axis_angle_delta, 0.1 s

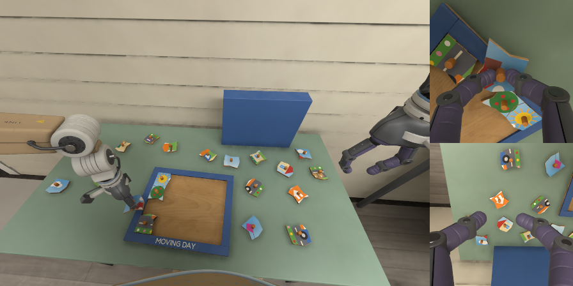R 321 -290 326, 0 0 -100, 0 100 0, 33, tips 0 -25 146, 0 25 146. L 309 307 73, 0 0 -100, 70 72 0, 8, tips 0 12 146, 0 -12 147. Base. Head 5 48. Camera 100 6 632, 66 5 -75, 8 -100 0

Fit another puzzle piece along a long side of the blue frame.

right position: -0.1 0.0 0.0; rotation: 0.75 -0.66 0.01 0.1; gripper: 3.4; thumb: 0.0 0.0 0.0; index: 0.0 0.1 0.0
left position: 0.3 -0.5 0.1; rotation: -0.19 -0.20 0.96 2.6; gripper: 0.0; thumb: 0.0 -0.5 -0.2; index: 0.0 0.8 -0.3
base: 0.0 0.0 0.0
